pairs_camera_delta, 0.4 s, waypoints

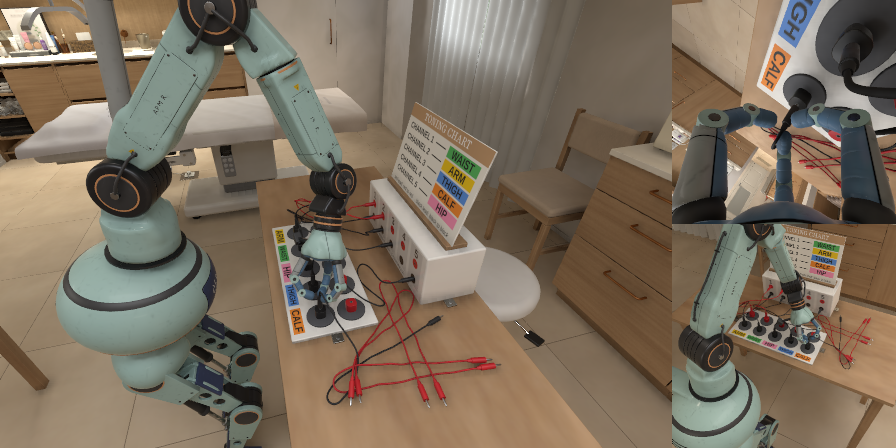R -37 159 727, -12 99 9, 95 9 28, 19, tips 0 -17 132, 15 9 132, -16 9 133. Base. Camera 612, -2 -82 -57

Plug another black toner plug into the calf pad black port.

position x=+0 y=+0 z=+0 rotation rx=-0.1 ry=+0.0 rz=+0.1 grip=-11 thumb thumb_x=+0 thumb_y=+5 thumb_z=+0 index index_x=-4 index_y=-3 index_z=+0 middle middle_x=+6 middle_y=-4 middle_z=+0
